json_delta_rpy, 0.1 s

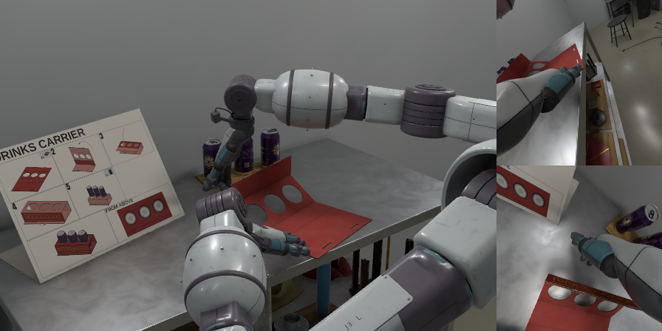R 835 249 866, -54 -9 -84, 83 14 -54, 0, tips 83 118 99, 33 100 130, 7 105 138. L 568 344 775, 3 -5 -100, -42 91 -6, 38, tips 73 -128 92, 38 -179 117, 7 -195 119. Base. Camera -443 970 1530, 80 -46 -37, -51 -86 -2

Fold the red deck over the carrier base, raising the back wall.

{"left": {"position": {"x": 5.4, "y": 1.8, "z": -0.8}, "rotation": {"roll": 0.1, "pitch": 0.0, "yaw": -1.0}, "grip": 0.21}}
